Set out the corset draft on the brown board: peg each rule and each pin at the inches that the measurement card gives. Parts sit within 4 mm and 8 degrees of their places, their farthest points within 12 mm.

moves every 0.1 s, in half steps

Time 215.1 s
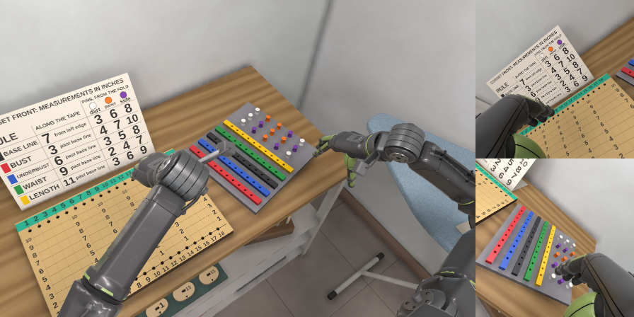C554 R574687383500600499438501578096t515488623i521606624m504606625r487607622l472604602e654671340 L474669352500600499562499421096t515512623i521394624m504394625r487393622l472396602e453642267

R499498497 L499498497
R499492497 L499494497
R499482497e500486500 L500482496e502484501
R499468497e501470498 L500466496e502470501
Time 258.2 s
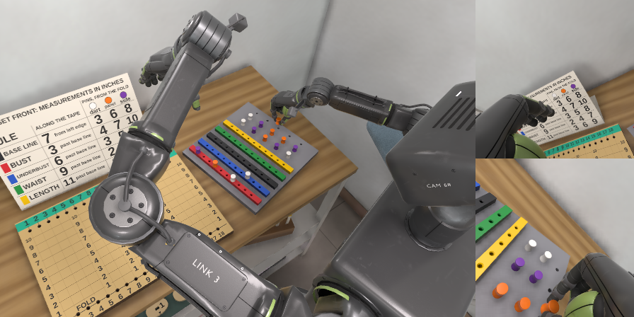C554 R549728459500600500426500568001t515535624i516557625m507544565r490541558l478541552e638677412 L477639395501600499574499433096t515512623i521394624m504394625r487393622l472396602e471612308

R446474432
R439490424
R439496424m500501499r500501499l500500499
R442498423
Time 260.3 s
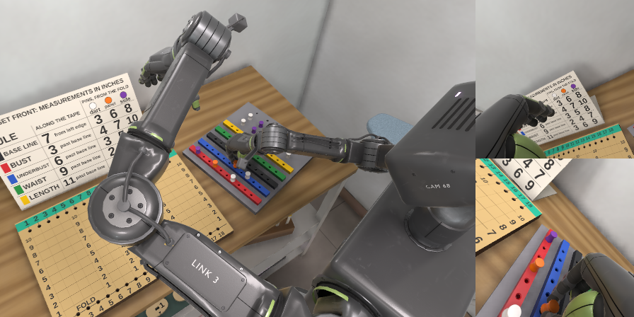C554 R515733416500600500426500568001t515535624i516557625m507545563r490542556l478542551e609696401 L477639395501600499574499433096t515512623i521394624m504394625r487393622l472396602e471612309

R501516498
R501516498
R502514496
hold
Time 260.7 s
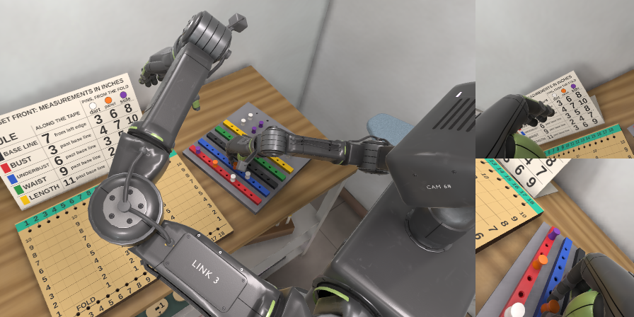C554 R515735416500600500426499568001t515535624i516557625m507545563r490542556l478542551e610697400 L477639395501600500574499433096t515512623i521394624m504394625r487393622l472396602e471612309

hold
R502502496t502509497i502491497
R502500496t501500500i500499500
Rt500498500i500502500
R502498496t500496500i499504500
R502496496t500493500i499509500m500500502r500499502l500499501
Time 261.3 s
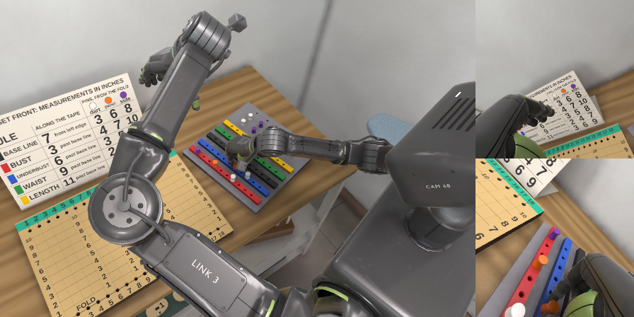C554 R515735416500600500426500568005t515532624i516559625m507545563r490542556l478542551e610697400 L476639395501600499574499433096t515512623i521394624m504394625r487393622l472396602e471612309

R501492498t500492500i499510500m500498507r500497503l501497503
R501476498t500496500i499507500m500499504r500499506l501498505
R506460501i500502500m499499506r500499504
R526462510t500501500m499500505r500500503
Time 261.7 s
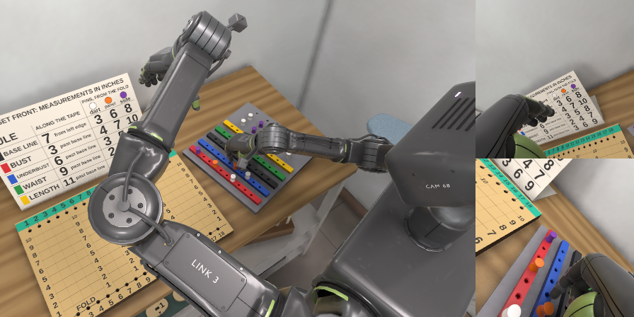C554 R515731416500600500426500568015t515526624i515568626m507544568r490540561l479539555e609696401 L476639395501600499574499433096t515512623i521394624m504394625r487393622l472396602e471612309

R550474522i500499500r500500502l500501503
R572486530m500500503r500500502
R585494536m500500502r500500502
R588498538r500500502l500500501e592460517
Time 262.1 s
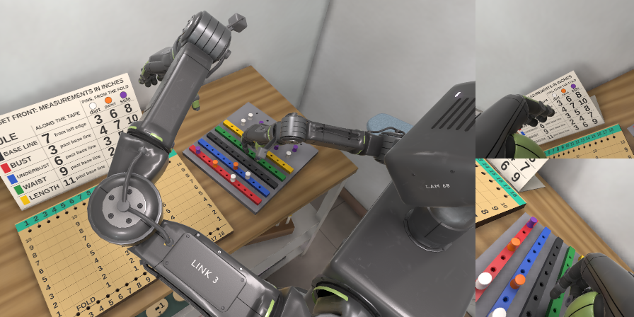C554 R529728422500600500426500568014t515526624i515567626m506543573r490540564l478540558e624691405 L477639395501600499574499433096t515512623i521394624m504394625r487393622l472396602e471612309

R588498538r500500502
R590498539l500499501
R591498537
R590500539
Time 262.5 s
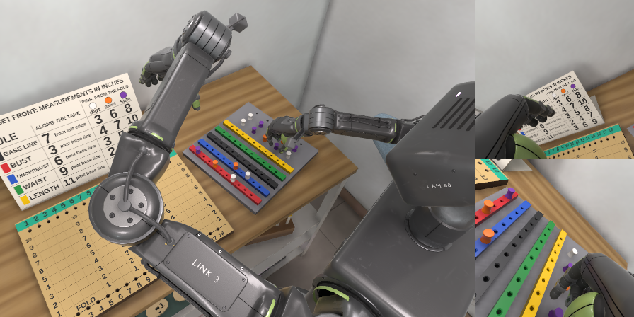C554 R549728431500600500426500568014t515526624i515567626m506543574r490540566l478539559e644679407 L477639395501600499574499433096t515512623i521394624m504394625r487393622l472396602e471612309

R585504536l501500501
R567516528
R545528517
R522534509
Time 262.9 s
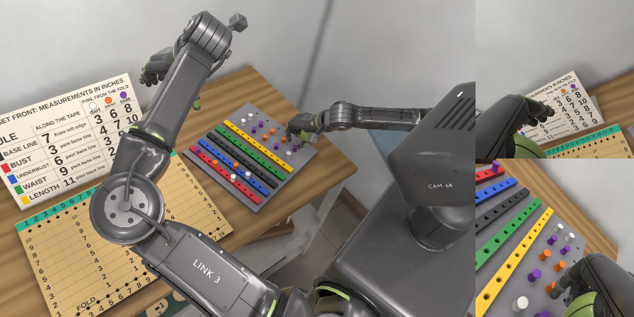C554 R564732438500600500426500568014t515526624i515567626m506543574r490540566l479539560e656667407 L477639395501600499574499433096t515512623i521394624m504394625r487393622l472396602e471612308

R506534501
R501528498
R499518497
R502508496
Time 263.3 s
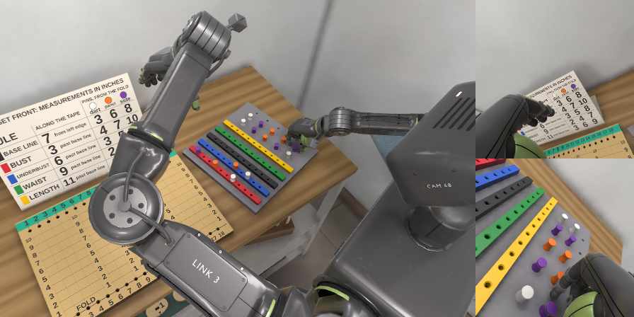C554 R564738439500600500426500568014t515526624i515567626m506543574r490540566l479539560e655671405 L476639395501600499574499433096t515512623i521394624m504394625r487393622l472396602e471612308

hold
R499498497502498501500
hold
R499498497500500500500
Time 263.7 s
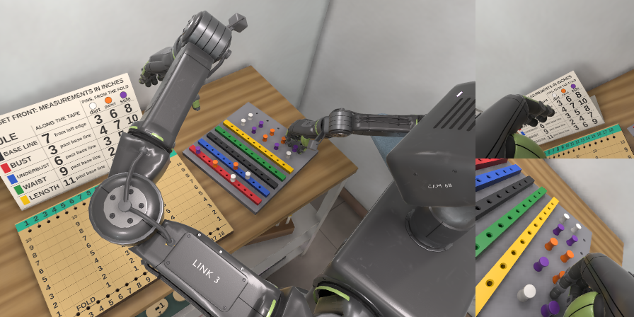C554 R564739438500600500426500567014t515526624i515567626m506543574r490540566l479539560e655671405 L477639395501600499574499433096t515512623i521394624m504394625r487393622l472396602e471612308

R501496498t500505500i500494500
hold
Rt500505500i500494500
R499496497t500504500i501494500
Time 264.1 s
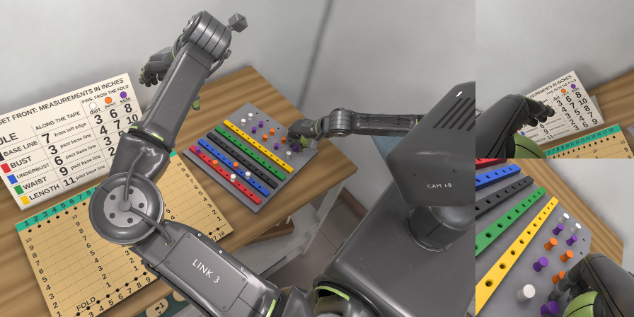C554 R565739438500600500426500567006t515531624i515561626m506544574r490540566l479539560e655671405 L477639395501600499574499433096t515512623i521394624m504394625r487393622l472396602e471612308

Rt500504500i501494500
Rt500504500i501494500
R499494497t500501499i500497499
R499482497t501507498i501492497m500500499r500500499l500500499
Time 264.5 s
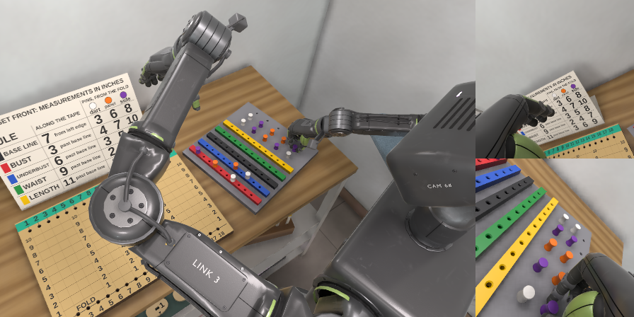C554 R564738438500600500426500567003t515532625i516557626m506544574r490540566l479539560e655671405 L477639395501600499574499433096t515512623i521394624m504394625r487393622l472396602e471612308

R499466497t502514495i502486494m500500497r500500497l500500497
R488450497t502518494i503484494
R470442492i503485494m500500497r500500497l501500497
R439456488t502518494i503484494m500500497r500500497l501501498
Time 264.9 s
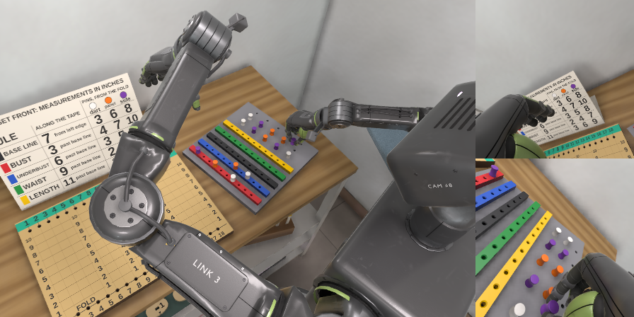C554 R560728438500600500426500567001t514534624i517556625m506544571r491540562l479539556e654668407 L477639395501600499574499433096t515512623i521394624m504394625r487393622l472396602e471612308

R412476484t502517494m500500497l501501498
R398488482m500500497r500500497l500500498
R396494481
R396498481t504516495m500500497r500500497l500500498
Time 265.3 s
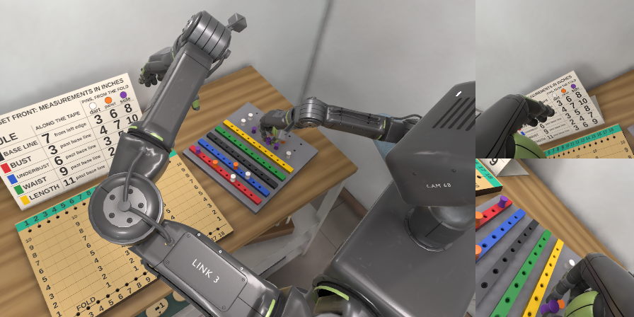C554 R537726435500600500426500567001t514535624i517557626m506544567r491540559l479540554e635683408 L476639395501600499574499433096t515512623i521394624m504394625r487393622l472396602e471612308

R399498480
R400498481
R398498482m500500497r499501499l500501498
R398500482500502500500e397510493
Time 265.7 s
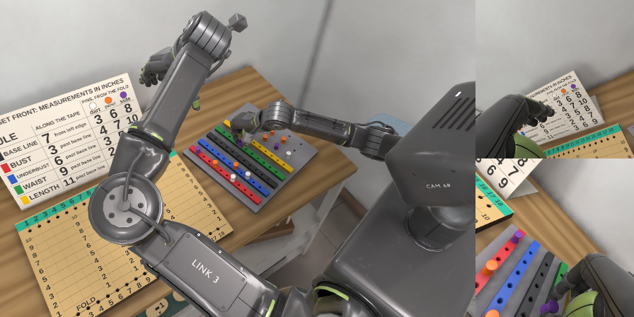C554 R515726431500600500426500567001t515534624i517556626m506544564r490540558l479541552e611690407 L477639395501600499574499433096t515512623i521394624m504394625r487393622l472396602e471612309

R403506480
R427516485m500501499r500501499l500501499
R456524490
R482516496
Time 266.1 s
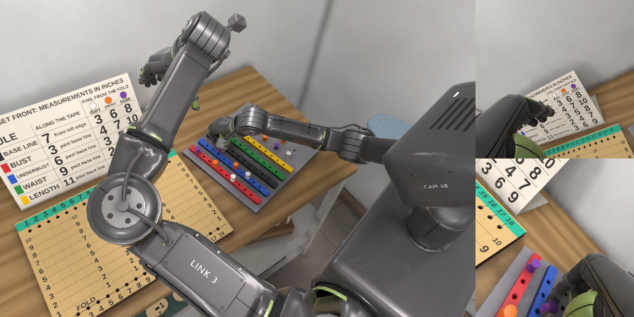C554 R501730429501600500426501568001t515534624i517557626m506545563r490541557l478542551e595691405 L476639395501600499574499433096t515512623i521394624m504394625r487393622l472396602e471612309

Rr500502499
hold
hold
R501498498
hold
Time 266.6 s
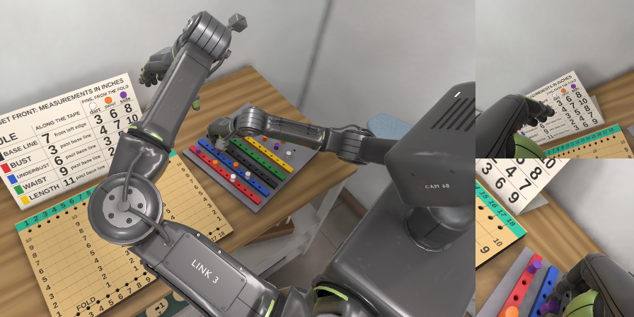C554 R500731429500600500426500568001t515534624i517556626m506545563r490543556l478542551e595691404 L476639395501600499574499433096t515512623i521394624m504394625r487393622l472396602e471612308

R501502498
R500506500
R502510501
R501512498t504517494
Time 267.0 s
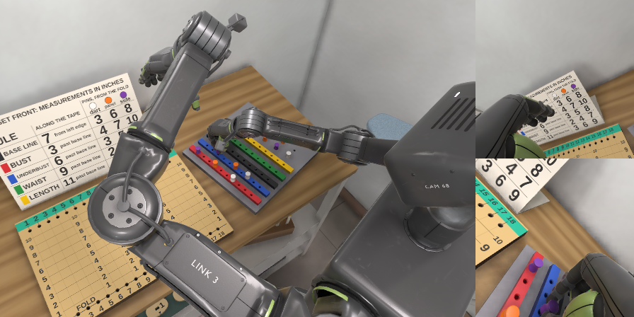C554 R500733429500600500426500568001t515534624i517557626m506545563r490543556l478542551e595692404 L476639395501600499574499433096t515512623i521394624m504394625r487393622l472396602e471612309

R501516498
R501518498
R501516498
hold
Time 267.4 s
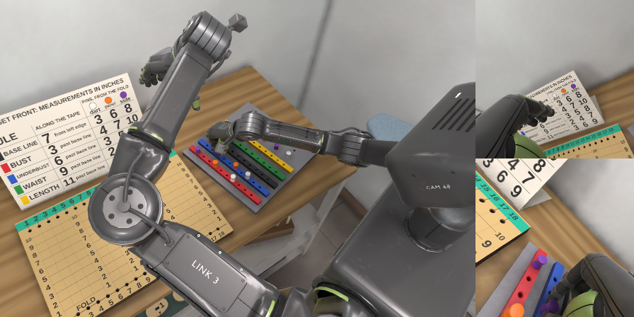C554 R500735429500600500426500568001t515534624i517556626m506545563r490543556l478542551e595693403 L477639395501600500574499433096t515512623i521394624m504394625r487393622l472396602e471612309

hold
hold
R501502498t502508498i500492497
Rt500501500i500501500
R501500498t500498500i500502500
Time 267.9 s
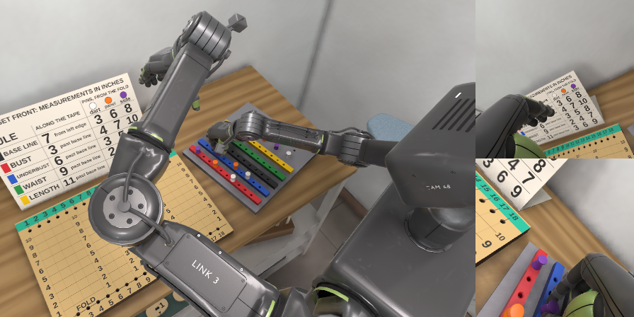C554 R500735429500600500426500568003t515533624i516557625m506545563r490543556l478542551e595693403 L476639395501600499574499433096t515512623i521394624m504394625r487393622l472396602e471612309

R503498499t500496500i500504500
Rt500492500i499510500m500500502r500499502l500499501
R502492496t500492500i498511500m500497504r500497503l501497503
R502474496i498511500m500500505r500498506l501498505
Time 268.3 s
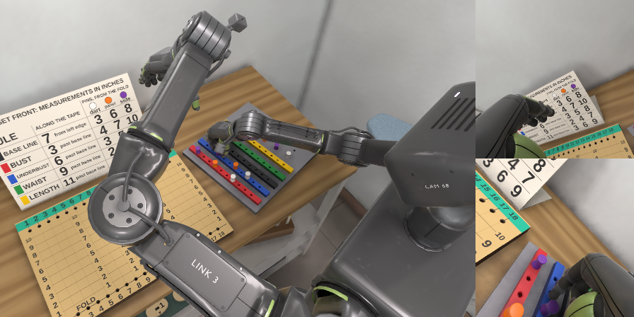C554 R500735429500600500426500568015t515525624i515567625m506543565r490541558l479540553e595693403 L476639395501600499574499433096t515512623i521394624m504394625r487393622l472396602e471612309

R505458498t501500500i499504500m500498505r500499504
R527462500t500502500i500499500m500500507r500500503l500500502
R555474500r500500502l500500503
R581486501m500501504r500500502
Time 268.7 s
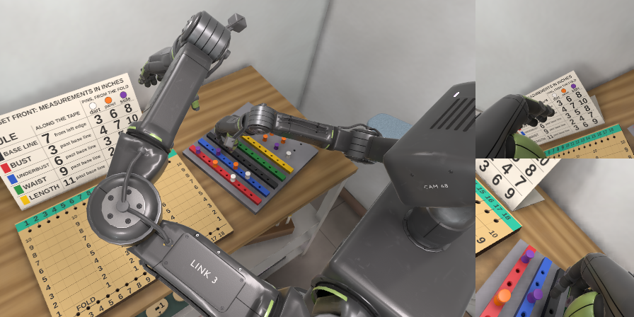C554 R508728429500600500426500568014t515526624i515568625m506543573r490541562l479539557e601692405 L476639395501600500574499433096t515512623i521394624m504394625r487393622l472396602e471612309

R598494503t500501500r500500502l500500503
R607498503i500499500m500501501r500500502e605484513
R605498504500498500500m500500501r500500502
R603498503r500500502
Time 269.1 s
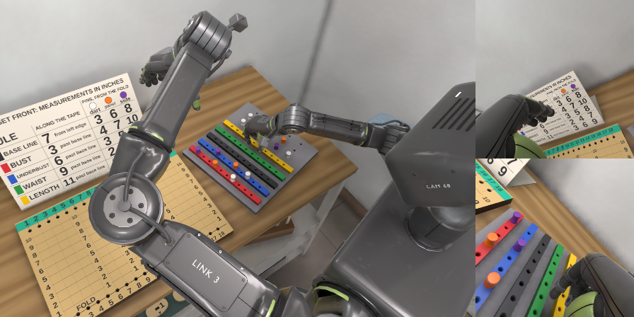C554 R531728430499600500426499567014t515527624i515567625m506543574r490541565l478539559e623689408 L477639395501600499574499433096t515512623i521394624m504394625r487393622l472396602e471612309

R604498501
R606502502
R600506504
R577516502
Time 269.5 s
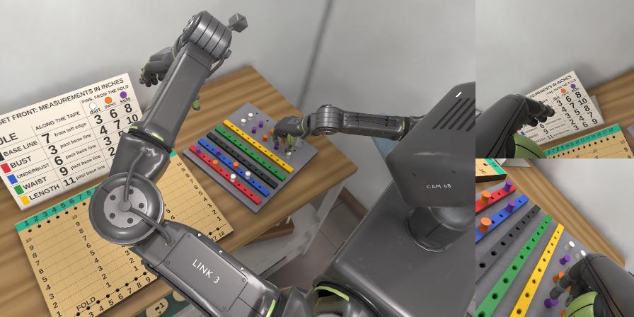C554 R554729431500600500426500567013t515527624i515567625m506543574r490540566l478539559e646677407 L477639395501600499574499433096t515512623i521394624m504394625r487393622l472396602e471612308

R549526499
R523534498
R505534498
R499528497
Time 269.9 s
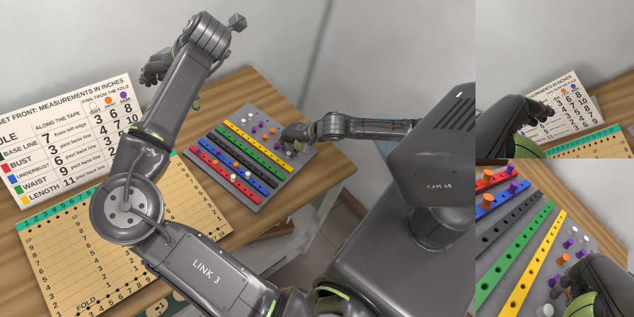C554 R558736431500600500426500567013t515527624i515567625m506543574r490540566l478539559e652675405 L476639395501600499574499433096t515512623i521394624m504394625r487393622l472396602e471612308

R501520498
R501508498
hold
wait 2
Rt500505500i500495500
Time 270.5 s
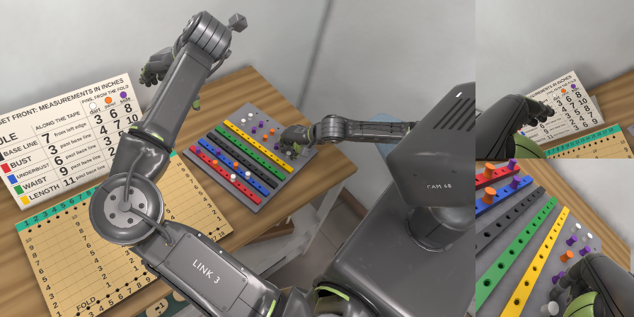C554 R558739431500600500426500567013t515527624i515567625m506543574r490540566l478539559e651677404 L477639395501600499574499433096t515512623i521394624m504394625r487393622l472396602e471612308

R502496496
Rt500505500i500495500
Rt500504500i501494500
Rt500504500i501494500
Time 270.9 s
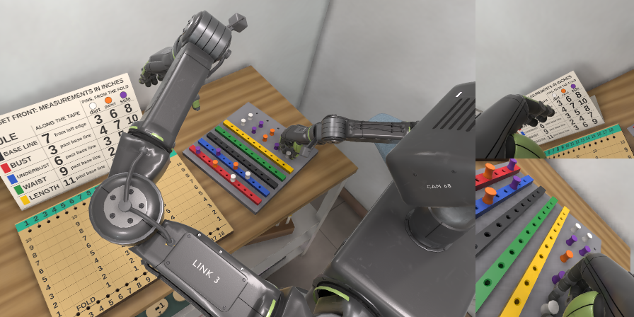C554 R558738431500600500426500567005t515532624i516561626m506543574r490540566l478539559e651676404 L477639395501600499574499433096t515512623i521394624m504394625r487393622l472396602e471612308

R501494498t500504500i501494500
R501482498t500501500i500498500
R497466496t501507497i501493497m500500499r500500499
R489450490t501513495i502487494m500500497r500500497l501500497
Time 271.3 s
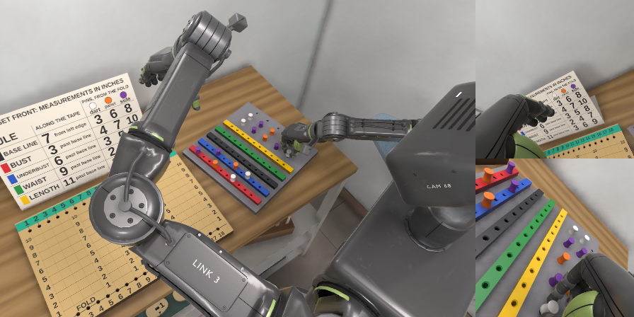C554 R558735431500600500426500567002t515533625i516558626m506543574r490540566l478539559e652675405 L477639395501600499574499433096t515512623i521394624m504394625r487393622l472396602e471612308

R477442482t502518494i503483493
R458454471m500500497r500500497
R441474461m500500497r500500497l501501498
R436490458t501515495m500500497l500501498
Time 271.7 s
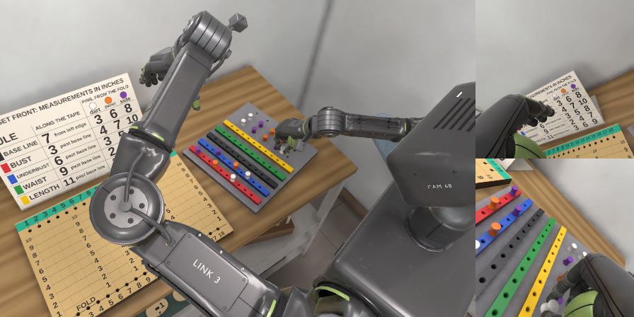C554 R550726426500600500426500567000t516535624i517558625m506543570r490540562l479540556e645680406 L477639395501600499574499433096t515512623i521394624m504394625r487393622l472396602e471612308

R435496460m500500497r500500497l500500498
R436502458m500500497r500500497l500500498
R439508460e434538490
R451518468m500500497r499501497l500501498
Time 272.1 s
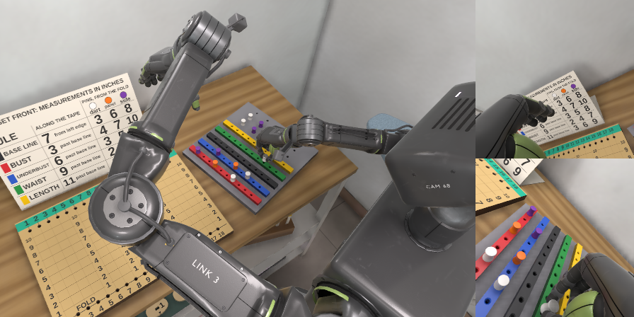C554 R536727418500600500426500567000t515535624i517558625m507544567r491540559l479540553e630690404 L476639395501600499574499433096t515512623i521394624m504394625r487393622l472396602e471612309

R465524476
R483516485
Rt502515495m500501498r500501499l500501499
hold
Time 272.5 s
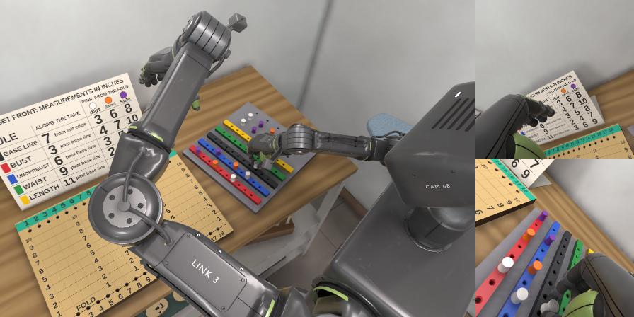C554 R531730415500600500426500567000t515535624i517558625m507544564r490541557l478541552e625693402 L477639395501600499574499433096t515512623i521394624m504394625r487393622l472396602e471612309

hold
R501498498m500501499r500502499
hold
R501500498
hold
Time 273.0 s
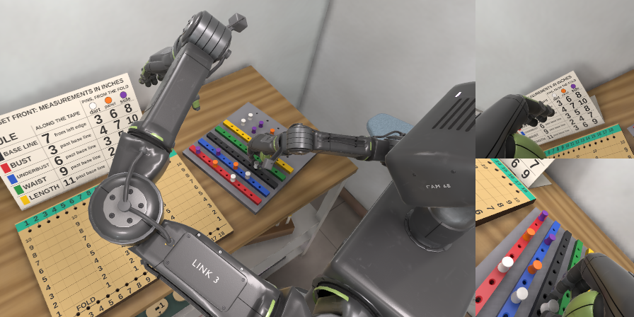C554 R531731415500600500426500567001t515535624i517558625m507545563r490543556l478542551e626693402 L477639395501600499574499433096t515512623i521394624m504394625r487393622l472396602e471612309

hold
hold
R501502498
R503510499
R503514499
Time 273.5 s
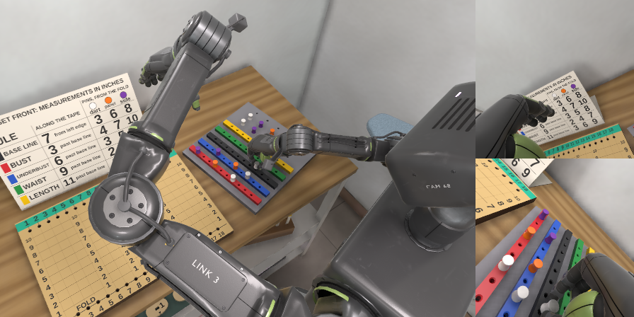C554 R531732415500600500426500567001t515535624i517558625m507545563r490543556l478542551e626693402 L477639395501600499574499433096t515512623i521394624m504394625r487393622l472396602e471612309

R501516498
R499516497t503515495
R502518496
hold
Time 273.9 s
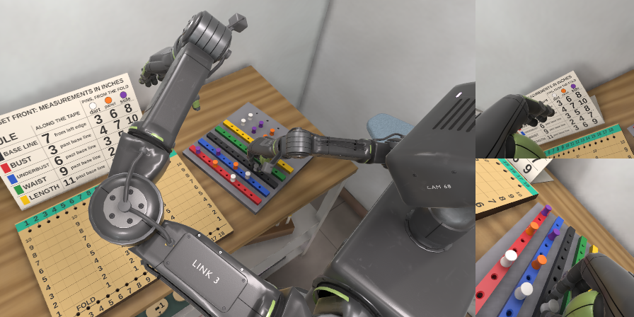C554 R531735415500600500426500567001t516535624i517557625m507545563r490543556l478542551e626694401 L477639395501600499574499433096t515512623i521394624m504394625r487393622l472396602e471612309

R502506496
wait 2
Rt501508497i500492497
R501504498t500499500i500499500
R501502498t500498500i500502500
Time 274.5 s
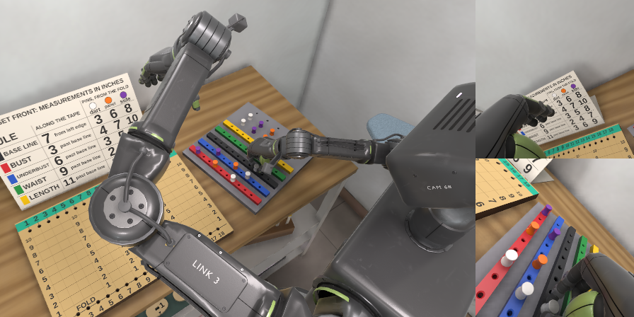C554 R531735415499600500426500567003t516533624i517558625m507545563r490543556l478542551e626694401 L476639395501600499574499433096t515512623i521394624m504394625r487393622l472396602e471612309

R502500496t500496500i500504500
R502498496t500493500i500509500m500500502r500499502l500499501
R502494496t500492500i499510500m500498506r500496504l500499503
R502476496t499493500i498509500m500499505r500499505l500499503
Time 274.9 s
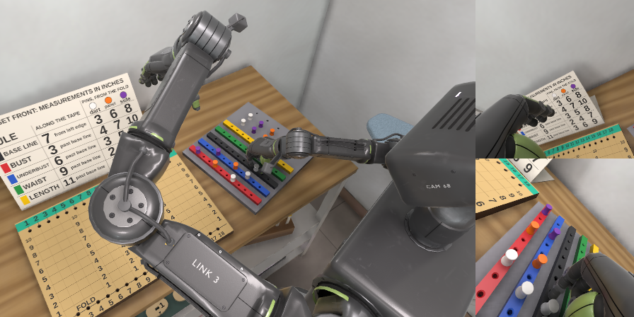C554 R531735415500600500426500567014t516526624i516567625m507544566r490541558l478541553e626694401 L477639395501600499574499433096t515512623i521394624m504394625r487393622l472396602e471612309

R502460501t499498500i498503500m500500506r500499503l501499506
R508462524t499501500i499499500m500500506r500501505l501499505
R519472549
R526484570l500499502
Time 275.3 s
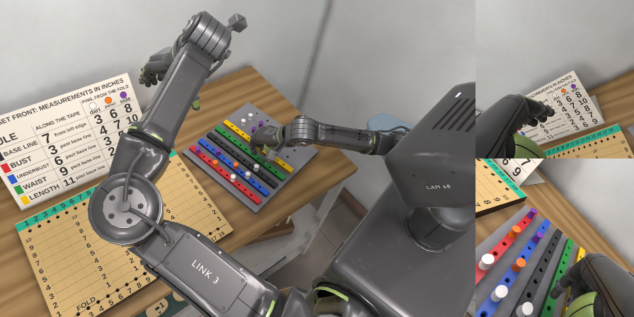C554 R534728422500600500426500567015t515526624i515568625m507544573r490541564l479540558e628690404 L476639395501600499574499433096t515512623i521394624m504394625r487393622l472396602e471612309

R531494584m500500502r500500502
R534496590
R535498588r500499501
R534500587r500499501
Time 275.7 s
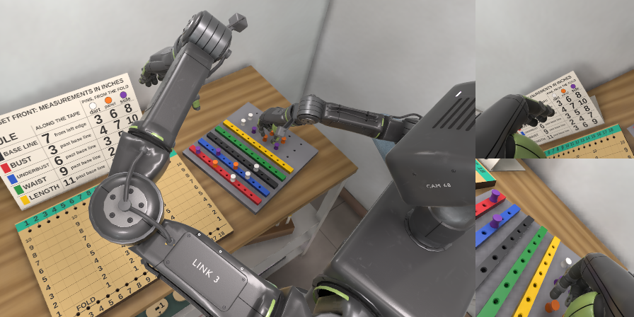C554 R541728442500600500426500567014t515526624i515567625m507544574r490541565l478539559e634683409 L477639395501600499574499433096t515512623i521394624m504394625r487393622l472396602e471612309

R531504584
R525514568
R517526544
R508532520
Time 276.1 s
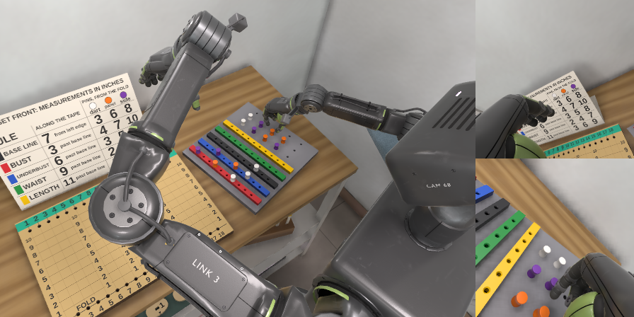C554 R546733455500600500426500567014t515526624i515567625m507544574r490540566l478539559e635680411 L477639395501600499574499433096t515512623i521394624m504394625r487393622l472396602e471612308

R504532502e495508497
R502528496e495506497
R500518496
R500508496
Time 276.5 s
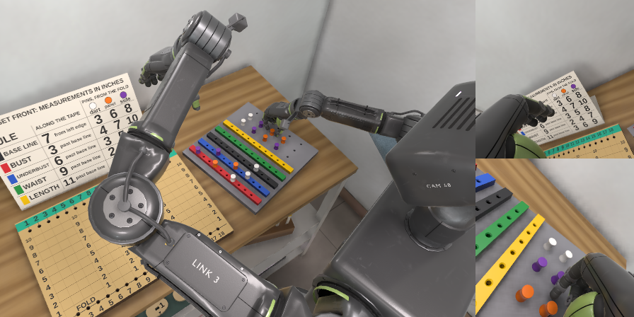C554 R546738455500600500426500567014t515526624i515567625m507544574r490540566l478539559e635681410 L477639395501600499574499433096t515512623i521394624m504394625r487393622l472396602e471612308

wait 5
R499496497
hold
hold
hold
R501496498t500504500i500496500
R501494498
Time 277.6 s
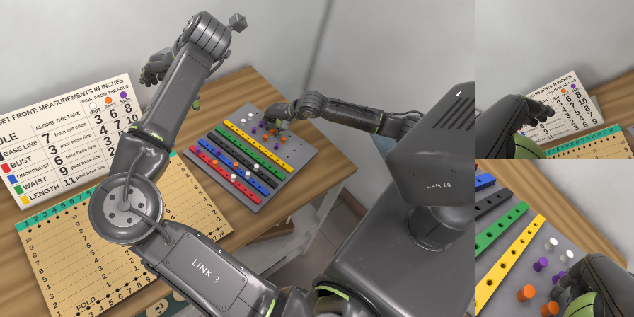C554 R546739455500600500426500567013t515527624i515567625m507544574r490540566l478539559e635681410 L477639395501600499574499433096t515512623i521394624m504394625r487393622l472396602e471612308

Rt500504500i500496500
Rt500504500i500495500
hold
R500494496t500504500i501495500
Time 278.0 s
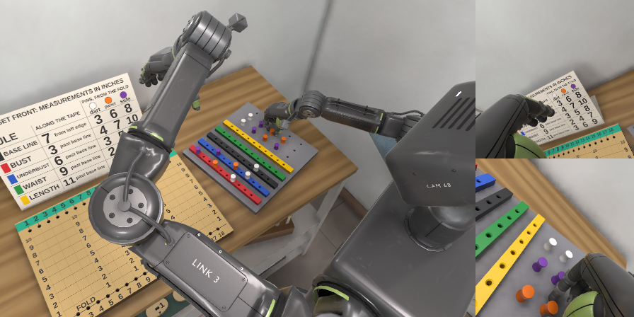C554 R546738455500600500426500567005t515532624i515561625m507544574r490540566l478539559e635681410 L477639395501600499574499433096t515512623i521394624m504394625r487393622l472396602e471612308

R500482496t500504500i501495500
R500466496t500504500i501495500
R490450489t500503499i500496499
R478442476t501509497i501491496m500500498r500500498l501501499
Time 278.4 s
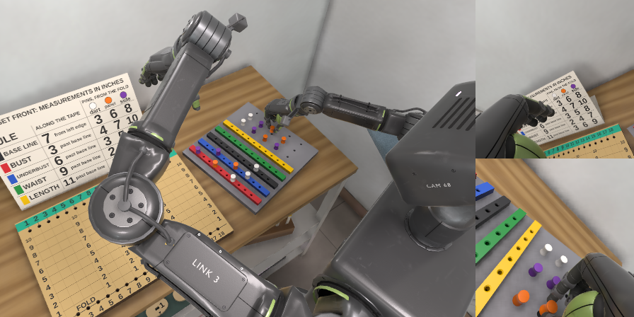C554 R545732454500600500426500567002t515534625i516558626m507544574r490540566l478539559e635679411 L477639395501600499574499433096t515512623i521394624m504394625r487393622l472396602e471612308

R456454457t502515494i503485493m500500497r500500497l501501497
R436474438t502517494i503485494
R426490429i503484494m500500497r500500497
R426496427m500500497r500500497l500500498
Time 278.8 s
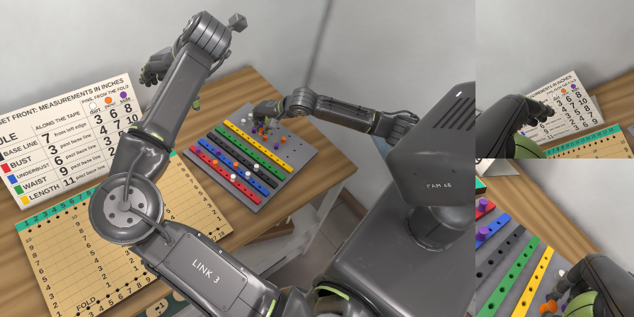C554 R533726443500600500426500567001t515535624i517557625m507544571r490540563l479540556e626684411 L476639395501600499574499433096t515512623i521394624m504394625r487393622l472396602e471612308

R428502428m500500497l500500498
R433508432m500500497r500500497l500500498
R448518446m500500497l500501498
R465524466t503516495m500500497r500501497l500501498
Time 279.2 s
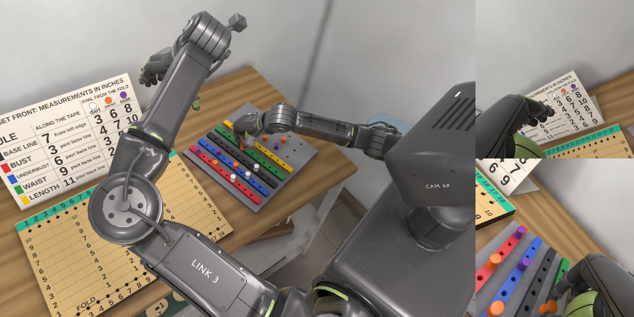C554 R519728429500600500426500567001t515535624i518557625m507544567r490540559l479540554e613691407 L476639395501600499574499433096t515512623i521394624m504394625r487393622l472396602e471612309

R485518484
Ri501485494m500500497l500501498
Rr499501498
hold
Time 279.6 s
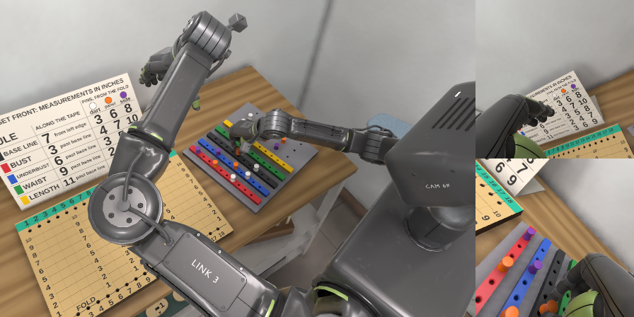C554 R517731427500600500426500567001t515535624i516557625m507544564r490541557l478541552e611692405 L477639395501600499574499433096t515512623i521394624m504394625r487393622l472396602e471612309

Rt503517494m500501499r499501499
R500502500
R501508503
R502514501
